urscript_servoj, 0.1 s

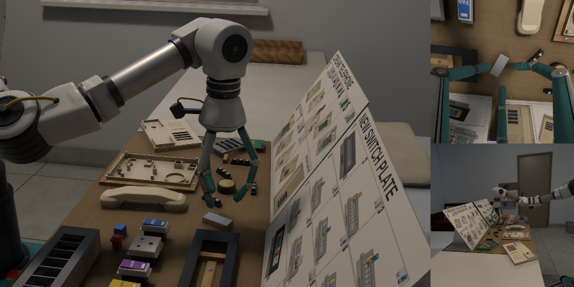R joints 72 30 -46 81 61 -114 -30, 706 -257 842, 0 0 -100, 40 92 0, 50, tips 0 -31 199, 27 16 200, -27 16 200. Torso joints 250. Camera 809 -1050 1295, -13 91 -40, 99 15 2
servoj([1.2503, 0.5206, -0.8030, 1.4195, 1.0569, -1.9905, -0.5244])
rq_move(182)
set_thumb([0.000, -0.031, 0.199])
set_index([0.027, 0.016, 0.200])
set_middle([-0.027, 0.016, 0.200])
set_torso([0.250])

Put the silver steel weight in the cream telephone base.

servoj([1.2403, 0.5474, -0.8543, 1.4185, 1.0828, -1.9222, -0.5198])
rq_move(195)
set_thumb([0.000, -0.026, 0.199])
set_index([0.024, 0.014, 0.199])
set_middle([-0.024, 0.013, 0.200])
